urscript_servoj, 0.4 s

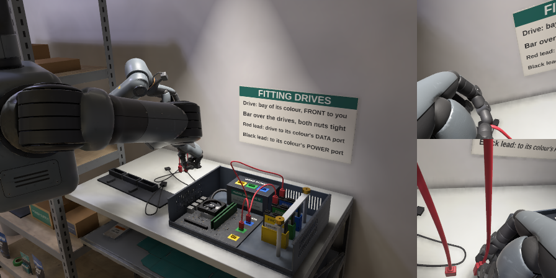R joints 79 3 -95 68 49 -59 123, 574 232 117, -7 38 -92, 94 -28 -18, 0, tips 15 41 122, 24 56 126, 6 47 120, -13 40 61. L joints 16 39 -10 127 15 -96 71, 569 286 302, 24 -20 -95, -79 -61 -7, 0, tips 18 -38 107, 24 -50 109, 6 -44 66, -13 -42 58. Torso joints 712. Base. Camera 9 -790 636, 51 79 -34, 83 -55 -3
servoj([1.3864, 0.0579, -1.6524, 1.1853, 0.8478, -1.0270, 2.1512]) # right
rq_move(255) # right
set_thumb([0.015, 0.041, 0.122]) # right
set_index([0.024, 0.056, 0.126]) # right
set_middle([0.006, 0.047, 0.120]) # right
set_ring([-0.013, 0.040, 0.061]) # right
servoj([0.2771, 0.6787, -0.1726, 2.2107, 0.2664, -1.6730, 1.2385]) # left
rq_move(255) # left
set_thumb([0.018, -0.038, 0.107]) # left
set_index([0.024, -0.050, 0.109]) # left
set_middle([0.006, -0.044, 0.066]) # left
set_ring([-0.013, -0.042, 0.058]) # left
set_torso([0.712])
set_base([0.000, 0.000, 0.0000])

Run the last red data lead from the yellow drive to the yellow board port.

servoj([1.4236, 0.2643, -1.6337, 1.3782, 0.8347, -1.0894, 2.1999]) # right
set_thumb([0.023, 0.080, 0.098]) # right
set_index([0.022, 0.025, 0.111]) # right
set_middle([0.006, 0.034, 0.113]) # right
set_ring([-0.013, 0.041, 0.058]) # right
servoj([0.2297, 0.7095, -0.0737, 2.2118, 0.4637, -1.5459, 1.0237]) # left
set_thumb([0.018, -0.041, 0.106]) # left
set_index([0.024, -0.046, 0.107]) # left
set_ring([-0.013, -0.041, 0.059]) # left
set_torso([0.713])
set_base([0.000, 0.000, -0.0003])
